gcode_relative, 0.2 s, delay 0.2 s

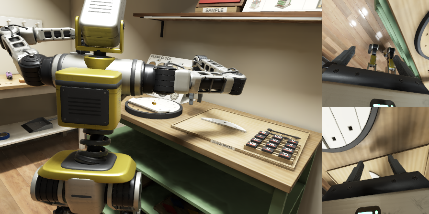R 429 -404 80, 0 0 -100, 76 -66 1, 70. L 360 162 171, 0 0 -100, 0 -100 0, 110. Base. Camera -744 -204 388, 96 -2 -29, 1 -100 8

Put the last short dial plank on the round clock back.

T1 G91 G1 X-33.0 Y-33.4 Z0.4 A-0.1 B0.0 C0.4 S70.1
